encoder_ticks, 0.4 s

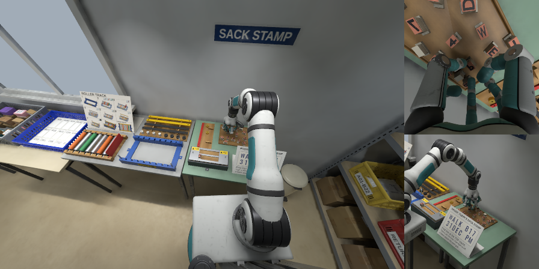R joints 4 54 78 0 48 -77, 696 -48 58, 0 0 -100, 30 95 0, 30, tips 0 -29 146, 26 -9 109, 12 17 146, -12 16 147, -26 -8 108. Torso joints 731. Base. Camera 19 184 851, 62 -2 -78, -3 -100 0
2097,2665,2933,2048,2593,1172,30,0,-29,146,26,-9,109,12,17,146,-12,16,147,-26,-8,108,731,0,0,2048

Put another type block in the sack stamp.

2095,2682,2929,2047,2579,1176,30,0,-29,146,26,-9,109,12,16,146,-12,17,147,-26,-8,108,730,0,0,2048
